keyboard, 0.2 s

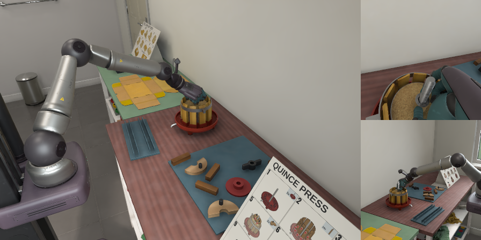R 47 598 1122, 13 91 40, 95 0 -30, 12, tips 17 27 109, 17 63 109, 6 45 63, -10 43 56, -22 42 51. Base. Camera 736, -3 53 85, 100 5 0

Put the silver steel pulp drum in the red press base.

> z7 thumb 0 -6 0 index -1 8 0 middle 0 0 1 ring 0 -1 1
